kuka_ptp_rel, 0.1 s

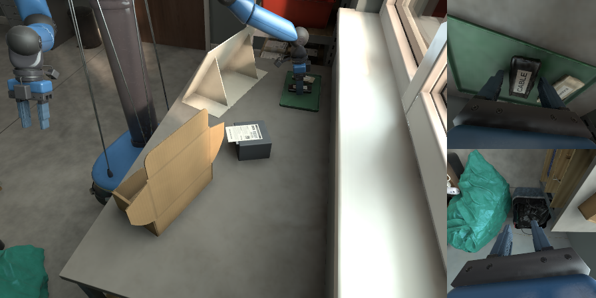R joints -19 5 106 -14 -90 22, 531 -116 194, 41 -11 -90, 12 99 -7, 40. L joints 86 38 28 2 -55 -8, 130 783 24, 4 19 -98, -98 20 0, 72. Torso joints 766. Base. Camera 1210 379 738, -71 5 -71, 6 100 0

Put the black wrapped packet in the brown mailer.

L: PTP_REL {A1 0.00, A2 0.04, A3 -0.08, A4 0.00, A5 0.04, A6 0.00}
L: GRIP(51.4)
